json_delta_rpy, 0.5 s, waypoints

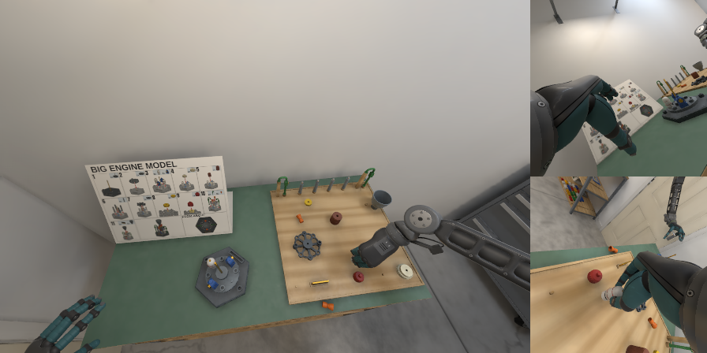R 390 -329 66, 23 13 -96, -51 86 0, 9, tips 15 29 124, 16 62 125, 6 44 68, -10 40 60. L 298 376 150, 64 -42 -64, -55 34 -76, 96, tips 15 12 123, 21 -106 124, 4 -106 125, -13 -107 122. Base. Camera 235 -9 721, 62 -8 -78, -12 -99 0

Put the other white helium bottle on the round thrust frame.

{"right": {"position": {"x": -4.3, "y": 109.5, "z": 21.1}, "rotation": {"roll": -0.1, "pitch": 0.1, "yaw": -0.5}, "grip": 0.00, "thumb": {"thumb_x": 1.2, "thumb_y": 14.4, "thumb_z": -3.9}, "index": {"index_x": 1.8, "index_y": -13.0, "index_z": -4.2}, "middle": {"middle_x": 0.1, "middle_y": 0.6, "middle_z": -4.9}, "ring": {"ring_x": 0.0, "ring_y": 1.4, "ring_z": -3.8}}, "left": {"position": {"x": 0.3, "y": 0.0, "z": 0.2}}, "base": {"forward": -0.2, "left": 0.0, "turn_left": 0.0}}
